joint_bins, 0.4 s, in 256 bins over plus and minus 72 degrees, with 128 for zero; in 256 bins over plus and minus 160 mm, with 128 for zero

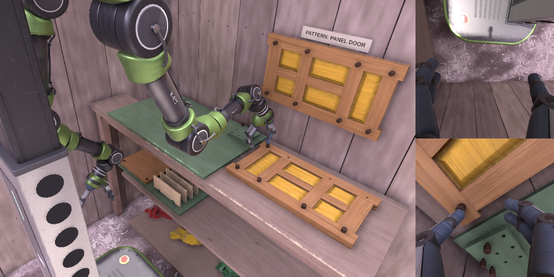R joints -5 21 78 -25 -65 -141, 659 -216 906, 3 -1 -100, -86 51 -3, 58, tips 0 -39 147, 12 37 147, -12 37 147. L joints 0 -20 68 0 -98 0, 110 221 618, -18 0 -98, -98 0 18, 126, tips 0 75 145, 12 -74 147, -12 -74 147. Torso joints 705. Base. Camera -258 -734 1574, 63 56 -54, 68 -73 5

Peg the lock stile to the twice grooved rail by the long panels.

119 140 113 113 114 164 61 128 141 127 128 116 128 128 117 128 128 128 128 128 128 128 255 128 128 128 128 128 128 128 128 128 128 128 128 128
